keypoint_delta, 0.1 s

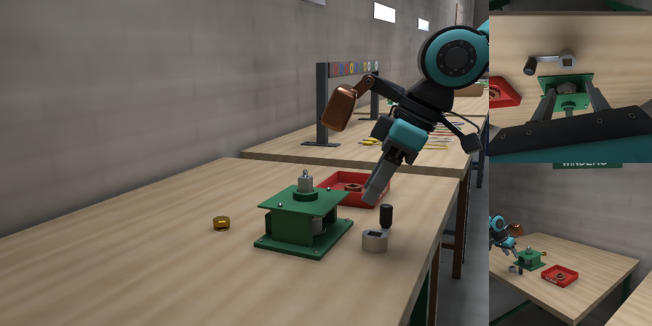R 193 202 640, -43 89 15, -32 0 -95, 56. Camera 302, -1 23 97, 100 5 0

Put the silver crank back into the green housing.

R505518496501500500501501500
